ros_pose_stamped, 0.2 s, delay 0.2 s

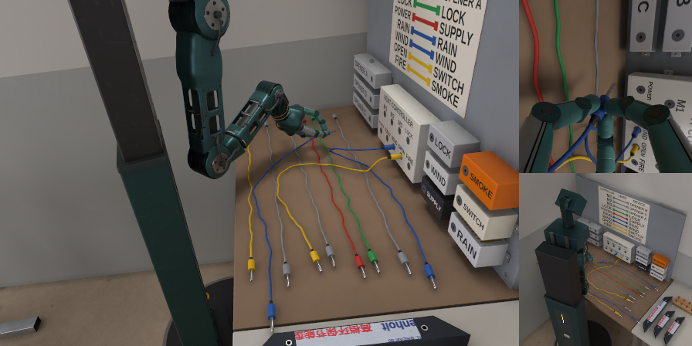R 422 115 76, 85 -10 -51, 35 -61 71, 10, tips 0 -16 153, 7 4 151, -14 8 153. Base. Camera -55 -872 605, 21 83 -52, 94 -31 -11
pose: {position: {x: 0.4225, y: 0.1146, z: 0.0755}, orientation: {x: 0.793, y: 0.358, z: 0.423, w: 0.255}}
gripper: {position: 0.0098}
thumb: {thumb_x: 0.0000, thumb_y: -0.0158, thumb_z: 0.1530}
index: {index_x: 0.0070, index_y: 0.0041, index_z: 0.1506}
middle: {middle_x: -0.0135, middle_y: 0.0078, middle_z: 0.1526}
base: {forward: 0.0000, left: 0.0000, turn_left: 0.000}

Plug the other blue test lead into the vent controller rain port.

pose: {position: {x: 0.4711, y: 0.0483, z: 0.0757}, orientation: {x: 0.810, y: 0.255, z: 0.385, w: 0.361}}
gripper: {position: 0.0000}
thumb: {thumb_x: 0.0000, thumb_y: -0.0114, thumb_z: 0.1507}
index: {index_x: 0.0071, index_y: 0.0045, index_z: 0.1507}
middle: {middle_x: -0.0079, middle_y: 0.0043, middle_z: 0.1498}
base: {forward: 0.0002, left: 0.0000, turn_left: 0.000}
